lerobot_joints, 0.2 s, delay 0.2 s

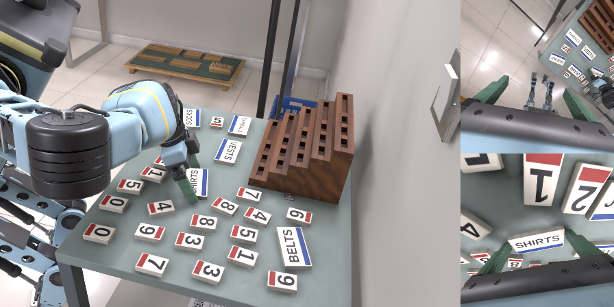R joints 145 57 -119 133 69 -73 89, 467 -261 15, 38 -7 -92, 18 98 0, 110. L joints 167 24 -94 73 -53 115 -125, 474 154 384, 0 0 -100, 0 -100 0, 110. Torso joints 330. Base. Camera 356 -959 594, 22 79 -58, 97 -21 8
{"right_j1.pos": 145.1, "right_j2.pos": 57.5, "right_j3.pos": -119.3, "right_j4.pos": 132.8, "right_j5.pos": 68.8, "right_j6.pos": -73.1, "right_j7.pos": 88.9, "right_grip.pos": 100, "left_j1.pos": 167.5, "left_j2.pos": 24.4, "left_j3.pos": -93.9, "left_j4.pos": 72.5, "left_j5.pos": -53.0, "left_j6.pos": 115.2, "left_j7.pos": -124.7, "left_grip.pos": 100, "t1.pos": 329.9, "forward.pos": 0.0, "left.pos": 0.0, "turn_left.pos": 0.0}

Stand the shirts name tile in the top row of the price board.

{"right_j1.pos": 144.9, "right_j2.pos": 57.6, "right_j3.pos": -119.3, "right_j4.pos": 132.9, "right_j5.pos": 68.5, "right_j6.pos": -72.9, "right_j7.pos": 88.9, "right_grip.pos": 61, "left_j1.pos": 167.5, "left_j2.pos": 24.4, "left_j3.pos": -93.9, "left_j4.pos": 72.5, "left_j5.pos": -53.1, "left_j6.pos": 115.3, "left_j7.pos": -124.8, "left_grip.pos": 100, "t1.pos": 329.9, "forward.pos": 0.0, "left.pos": -0.1, "turn_left.pos": 0.0}
